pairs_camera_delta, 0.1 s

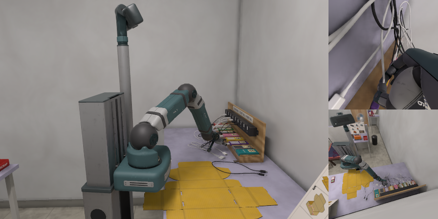R 412 231 1505, 86 44 25, -18 -19 96, 0, tips 18 39 106, 20 50 106, 7 44 69. Base. Camera 580, -3 -98 -20

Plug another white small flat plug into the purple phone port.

position x=+14 y=+0 z=+1 rotation rx=+0.0 ry=+0.5 rz=+0.1 grip=+1 thumb thumb_x=+3 thumb_y=+19 thumb_z=-12 index index_x=+5 index_y=-16 index_z=-12 middle middle_x=+0 middle_y=+0 middle_z=-3 | base forward=+0 left=+0 turn_left=+0.1
